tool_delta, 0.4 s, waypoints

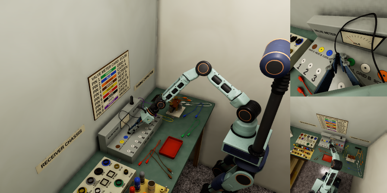R -97 1131 1252, -69 71 -14, -17 3 98, 11. Base. Camera 1226, 0 56 83, 100 0 0

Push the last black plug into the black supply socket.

R501500498500500500511 B500500500
